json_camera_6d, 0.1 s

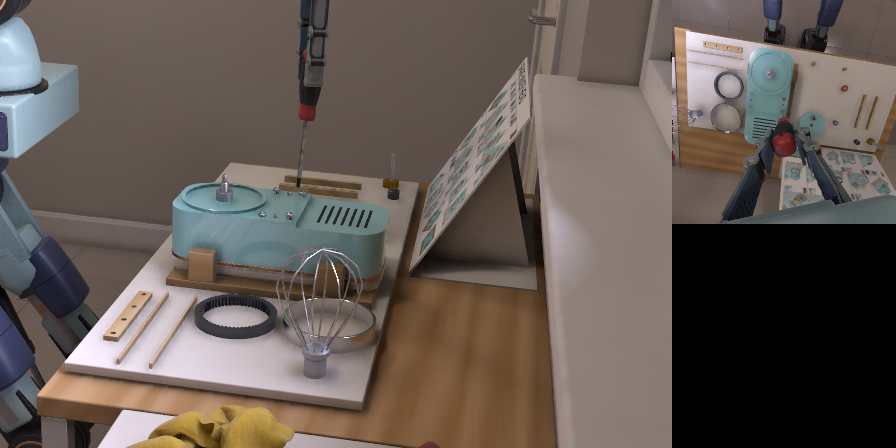R -36 -219 1516, -7 93 36, -26 -36 89, 31. Base. Camera 1366, 6 -93 -35
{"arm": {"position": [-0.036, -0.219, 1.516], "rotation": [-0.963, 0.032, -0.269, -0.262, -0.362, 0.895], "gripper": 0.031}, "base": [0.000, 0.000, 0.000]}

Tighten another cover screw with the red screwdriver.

{"arm": {"position": [-0.036, -0.219, 1.515], "rotation": [-0.750, 0.189, -0.633, -0.657, -0.314, 0.685], "gripper": 0.022}, "base": [0.000, 0.000, 0.000]}
